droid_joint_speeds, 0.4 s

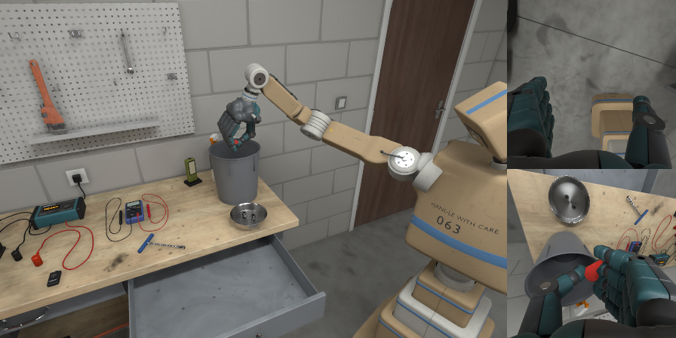R joints 49 97 66 69 -113 -8, 435 -744 461, 25 -26 -93, 93 -20 30, 10, tips 0 -21 179, 43 14 183, 14 14 183, -14 14 183, -43 14 183. L joints 54 16 66 18 -117 100, 649 241 59, -5 0 -100, 0 -100 0, 156, tips 0 97 180, 43 -93 183, 14 -93 183, -14 -93 183, -43 -93 183. Torso joints 365. Camera 1025 101 871, -56 -69 -46, -77 64 -3

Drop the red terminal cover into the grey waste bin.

[-0.01, 0.08, -0.30, -0.12, 0.03, -0.81, 1.00, 0.000, 0.000, 0.000, 0.000, 0.000, 0.000, 0.000, 0.000, 0.000, 0.000, 0.000, 0.000, 0.000, 0.000, 0.000, 0.00, 0.00, 0.00, 0.00, 0.00, 0.00, 0.00, 0.000, 0.000, 0.000, 0.000, 0.000, 0.000, 0.000, 0.000, 0.000, 0.000, 0.000, 0.000, 0.000, 0.000, 0.000, 0.000]
